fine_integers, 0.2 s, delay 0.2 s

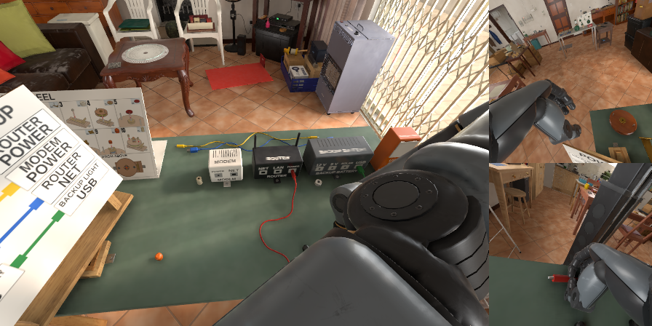R 63 -352 -5, -20 -19 -96, -60 80 -3, 0, tips 17 36 103, 24 50 106, 6 44 71, -13 40 63. L 459 403 498, 26 -13 -96, -18 -98 9, 30, tips 17 -23 123, 26 -70 124, 6 -70 124, -15 -70 121. Base. Head -35 50. Camera 113 -43 613, 53 -37 -77, -57 -82 0
6278,-35151,-504,9144,-27335,1657,0,1706,3580,10345,2425,4965,10555,560,4350,7115,-1319,4027,6282,45886,40260,49794,29893,-2545,4199,3037,1684,-2299,12325,2560,-6967,12429,560,-7005,12448,-1463,-6992,12132,0,0,0,-6108,8737

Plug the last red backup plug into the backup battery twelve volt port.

6603,-35426,709,9156,-27320,1630,0,1950,4837,10052,2322,3673,9975,560,4355,6612,-1323,4128,5892,45891,40174,49819,29899,-2548,4200,3063,1679,-2330,12320,2556,-6973,12427,560,-6932,12451,-1475,-6996,12129,0,0,-2,-6078,8719
